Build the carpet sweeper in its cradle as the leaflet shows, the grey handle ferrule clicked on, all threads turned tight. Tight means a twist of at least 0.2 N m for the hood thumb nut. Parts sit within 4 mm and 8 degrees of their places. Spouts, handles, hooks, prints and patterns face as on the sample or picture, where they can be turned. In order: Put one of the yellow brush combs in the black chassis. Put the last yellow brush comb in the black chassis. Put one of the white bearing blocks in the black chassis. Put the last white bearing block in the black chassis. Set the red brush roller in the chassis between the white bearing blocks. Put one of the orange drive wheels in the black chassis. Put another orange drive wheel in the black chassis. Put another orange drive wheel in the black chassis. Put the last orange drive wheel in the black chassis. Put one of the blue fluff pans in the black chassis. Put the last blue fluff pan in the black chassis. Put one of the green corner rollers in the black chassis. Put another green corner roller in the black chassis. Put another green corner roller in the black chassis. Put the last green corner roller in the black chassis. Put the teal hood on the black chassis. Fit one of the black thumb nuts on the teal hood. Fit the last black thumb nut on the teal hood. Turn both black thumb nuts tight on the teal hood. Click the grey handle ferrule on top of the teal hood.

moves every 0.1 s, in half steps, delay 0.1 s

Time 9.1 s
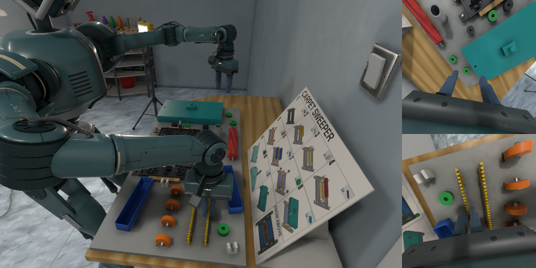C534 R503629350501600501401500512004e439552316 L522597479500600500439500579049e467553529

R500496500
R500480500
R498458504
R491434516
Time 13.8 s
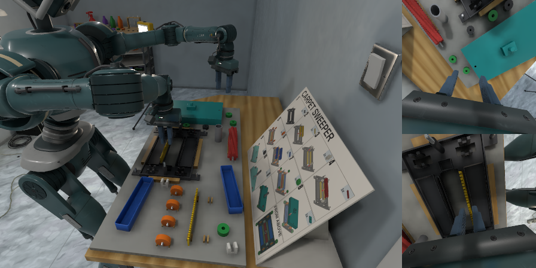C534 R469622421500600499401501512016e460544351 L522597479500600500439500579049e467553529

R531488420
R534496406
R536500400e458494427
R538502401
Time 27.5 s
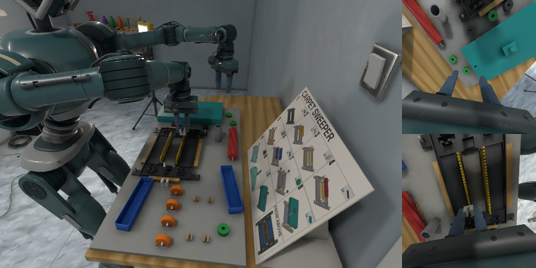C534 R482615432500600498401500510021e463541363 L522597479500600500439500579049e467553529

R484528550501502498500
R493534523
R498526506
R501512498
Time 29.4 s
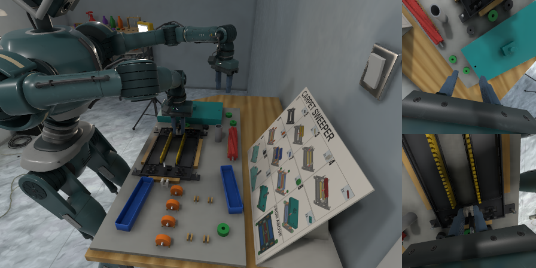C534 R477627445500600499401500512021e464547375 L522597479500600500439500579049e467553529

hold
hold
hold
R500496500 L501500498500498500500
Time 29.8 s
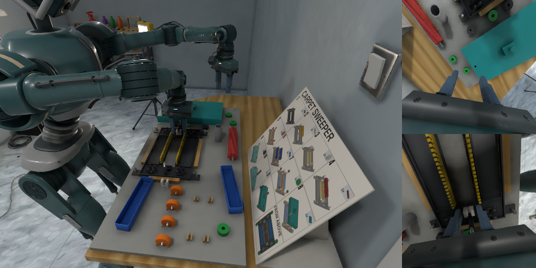C534 R477627445500600499401500512034e464547375 L522597479500600500439500579049e467553529

R500480500 L504500491500492500500
R500460494 L506500481500486500500
R500446474 L508500469500478500500
R498442452 L513500462500470500500
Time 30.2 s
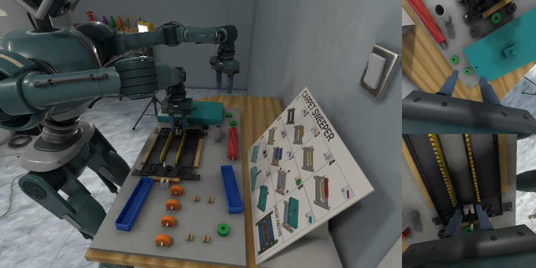C534 R477623444500600499401500512034e464545374 L522597477500600500435500576049e468553528

R494462424 L515500457500466500500
R493484406500502500500 L514500454500464500500
R491496399 L514500454501464498500
R491500399 L515500457501466498500
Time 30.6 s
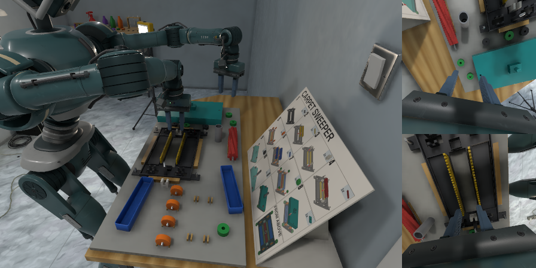C534 R476614429500600500401500513034e461538358 L525597468499600500418499557049e472553520

R491502399 L515500457500466500500
R492502397e458492412 L515502457500466500500
R494500398e452490416 L515512458500466500500e511498461
R493500400 L513526462500468500500
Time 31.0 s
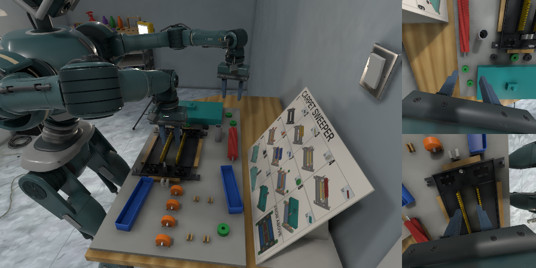C534 R474614406500600500401500513034e453537337 L529598458500600500406499533049e476552510

R492502402 L510542470500476500500
R493506406 L506554479501486498500
R494522429498502499500 L505554489499492497500
R497538455 L500550494498496499500
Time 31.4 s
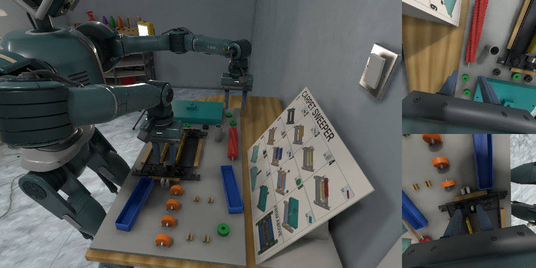C534 R472615384500600500401500513034e440538319 L531606451500600501401500515049e477555504

R498540478 L500544500500498500500
R501532492 L500538500
R501516498 L500534500
L500528500
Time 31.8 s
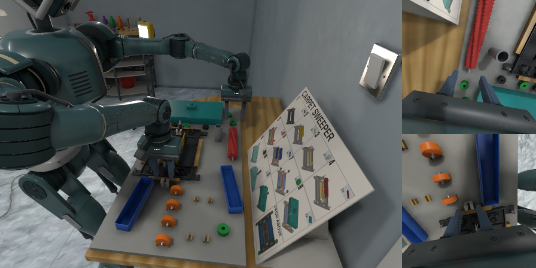C534 R472623378500600499401501514034e437543316 L531616450500600501401500513049e477560503

L500516500
hold
R500500500
hold
hold
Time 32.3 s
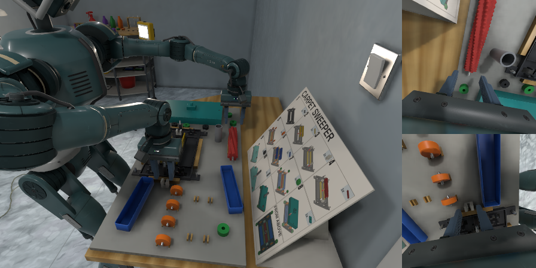C534 R472623378501600499401501514034e438543316 L531620450500600500401500513049e477562503

R500512500501498503500
R498524499
R498526499500498500500
R500522500
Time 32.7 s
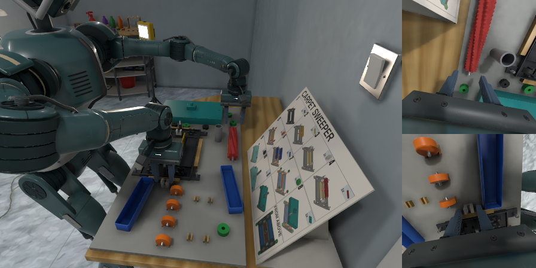C534 R471627378499600500401499513034e438544316 L531620450500600500401500513049e477562503

R500514500
hold
hold
R500500500500500500466
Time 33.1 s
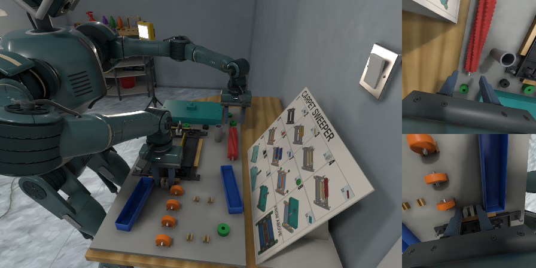C534 R471629378500600499401500513034e439546316 L531620450500600500401500513049e477562503

hold
hold
hold
R500496500e501492503
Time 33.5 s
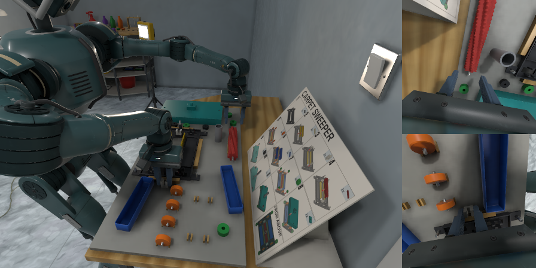C534 R471629378500600499401500513021e439546316 L531620450500600500401500513049e477562503

R500480500e497484501
R501460503e494478500
R501436509
R501420518
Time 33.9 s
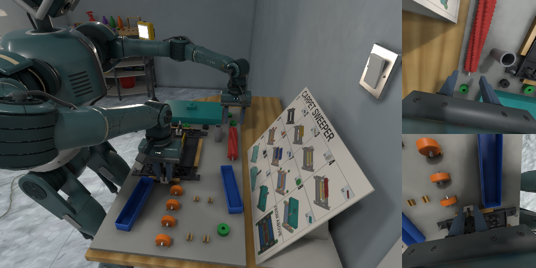C534 R471623378500600499401500513021e438543316 L531620450500600500401500513049e477562503

R499432539
R498458558
R500494563
R501526556
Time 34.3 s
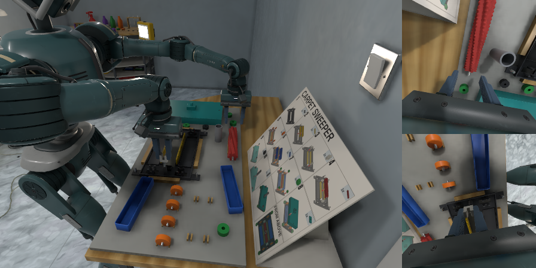C534 R471610388500600499401500512021e440536320 L531620450500600500401500513049e477562503

R499544539e533514535
R499546519e521512524
R500540506e513518512
R499530502
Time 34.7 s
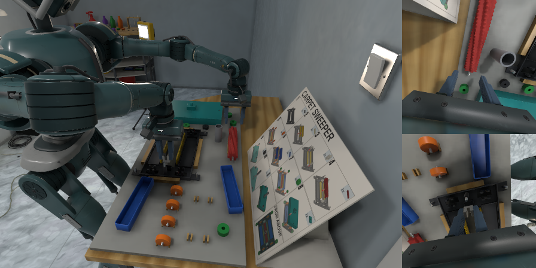C534 R471620395500600499401500513021e448538328 L531620450500600500401500513049e477562503

R500516500
hold
hold
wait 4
R500508500
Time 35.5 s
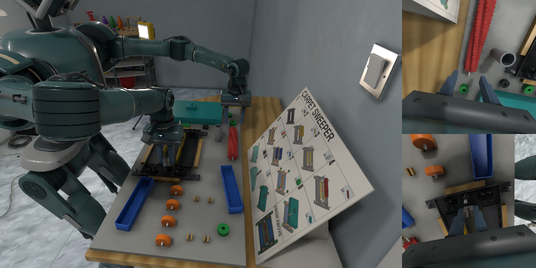C534 R471623395500600499401500513021e449541329 L531620450500600500401500513049e477562503

R499516502
R499516502
R500514500
R500512500
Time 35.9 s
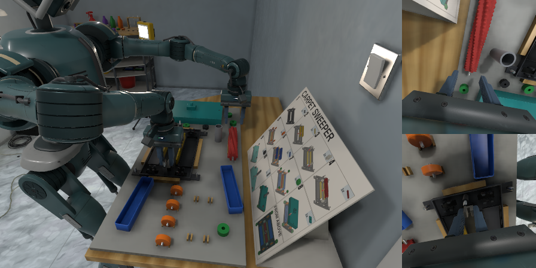C534 R471625395500600499401500513021e449542329 L531620450500600500401500513049e477562503

R502510501
R502506501
hold
hold
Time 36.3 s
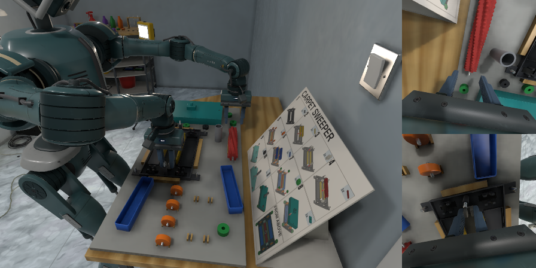C534 R472627395500600499401500513021e450543329 L531620450500600500401500513049e477562503

L498510499
L497520501
L497528501
L500528500
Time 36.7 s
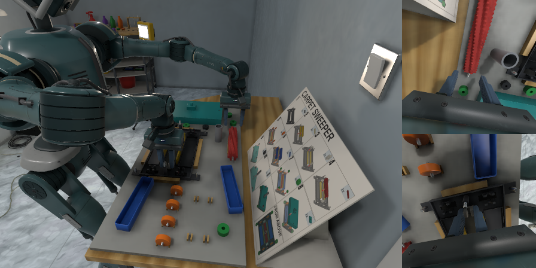C534 R472627395500600499401500513021e450543329 L531623450500600500401500513049e477563503

L500526500
L500520500
L500512500
hold
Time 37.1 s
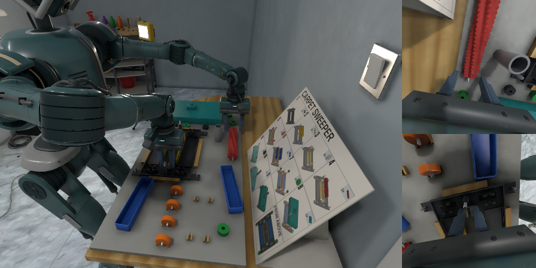C534 R472627395500600499401500513021e450543329 L531628450500600500401500513049e477565503

hold
R500502500500498500513 L500500500500500500460
L500500500500500500460
L500500500500500500460
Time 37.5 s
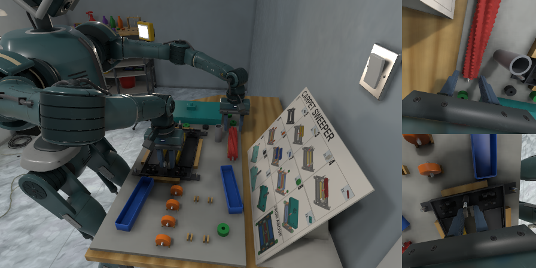C534 R472627395500600499401500512027e450543329 L531628450500600500401500513042e477566502

L500500500500500500463
hold
hold
R500496500
R500478500
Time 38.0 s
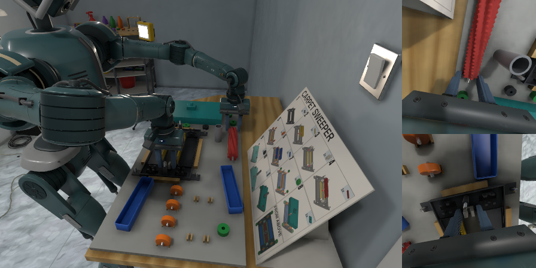C534 R472627395500600499401500512034e450544329 L531628450500600500401500513036e477566502

R500458496500498500489 L500496500
R501448487501492498500 L500480500
R502452475500484500500 L500458500
R504470463500474500500 L496430498
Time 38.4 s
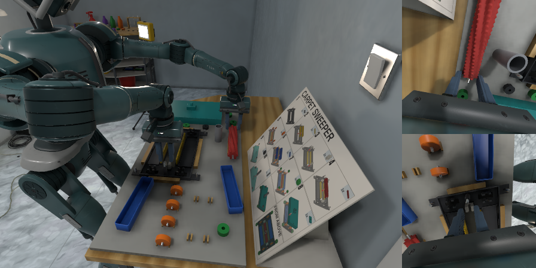C534 R472618393501600500400501507023e447540327 L531625450500600501401500513036e477565503

R504490452500466500500 L491416496
R504498448498464499500 L466428493
R504500448498464499500e468500468 L438452488497500501500
R505500450500464500500e467500469 L417476486
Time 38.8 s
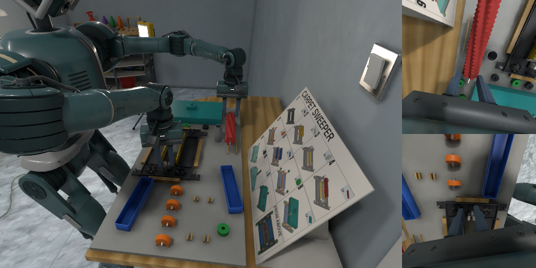C534 R472616383501600500402500482023e440539319 L525610449501600500401500513036e477558506

R506500448500464500500 L405492485
R505500446500464500500 L401500483
R504500448500462500500 L400500481
R506500448498462499500 L398500480
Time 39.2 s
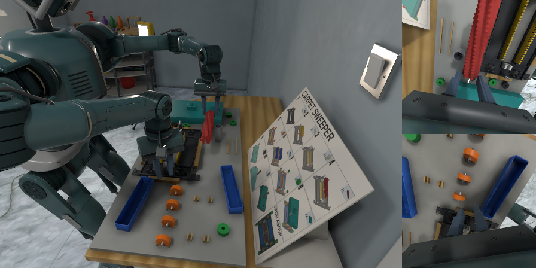C534 R473616371500600500410500456023e432540312 L504608446501600500401501513036e474557515

R506500448498464499500 L399502483
R504500448499464502500 L405504483
R504500448499464502500 L414508484e499502502
R504502448500464500500 L440524489e500508500
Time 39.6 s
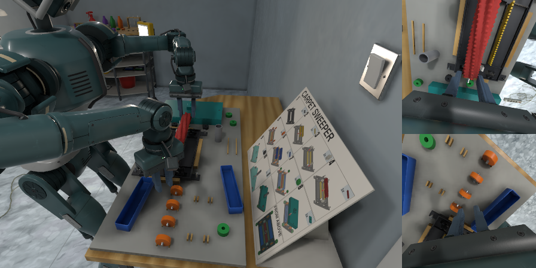C534 R474615359500600500426500432023e425542307 L483608443501600500401501513036e473558518

R506500448500462500500 L466538493e500514500
R506500448500462500500 L486542497
R505500450498464499500 L496538498
R504500448498464499500 L500534500
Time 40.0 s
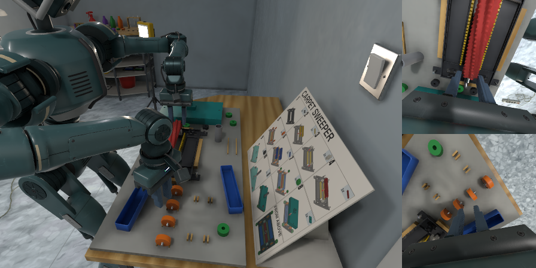C534 R475616348500600500448500414023e418544303 L477616442500600500401500513036e473560517

R504500448500464500500e474502489 L500528500
R505500450500464500500 L500516500
R504500452500466500500
R503506460500472500500
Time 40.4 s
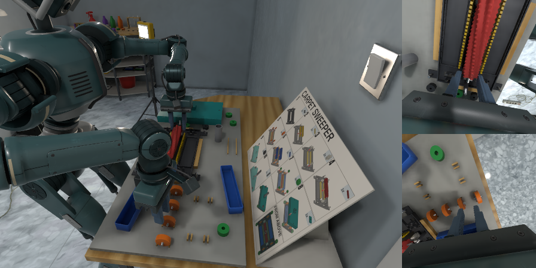C534 R476615337500600500473500404023e412545300 L476621442500600500401500513036e472564517

R503512471498478499500
R502520484498488499500
R500526494500496500500
R499520497
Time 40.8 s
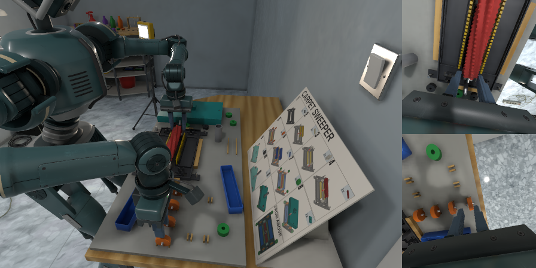C534 R476619331500600500486500401023e410547300 L476621442500600500401500513036e472564517

hold
hold
hold
hold
L499510502
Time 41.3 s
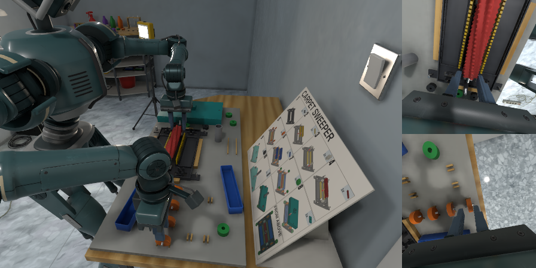C534 R476621331500600500487500401023e410548299 L476621442500600500401500513036e472564517

L499518502
L499518502500502500500
L500514500
L500514500500500500500
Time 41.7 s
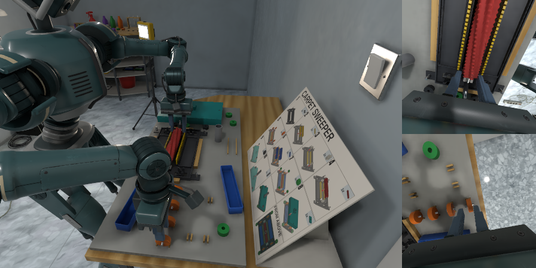C534 R476621331500600500487500401023e410548299 L476624443500600500401500514036e472565518

L500516500
L500514500
L500512500
hold
